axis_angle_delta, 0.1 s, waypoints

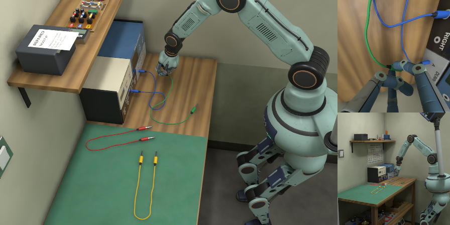R 465 -333 68, 19 -19 -96, 64 -72 27, 18, tips 0 29 102, 10 1 143, -12 1 143. Base. Camera 537 906 1211, -4 -66 -75, -100 9 -2

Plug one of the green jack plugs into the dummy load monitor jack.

position: 0.7 -11.1 -0.1; rotation: -0.09 -0.10 0.99 25.4; gripper: 0.3; thumb: 0.0 0.0 0.0; index: -1.8 -0.2 -1.1; middle: 1.8 -0.3 -1.0
base: 0.0 0.0 0.0
